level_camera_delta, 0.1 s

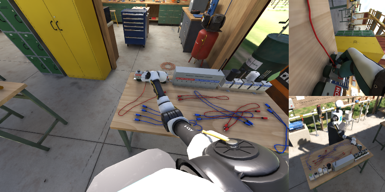R 20 567 686, 9 70 71, -99 -1 13, 2, tips 16 35 125, 16 58 126, 6 45 63, -10 43 56, -22 42 51. Base. Head -22 48. Camera 635, 0 75 66, 100 0 0

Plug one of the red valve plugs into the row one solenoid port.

R501500501500500500498t502520493i504480492m500500500r500500500l501499500 B500500500
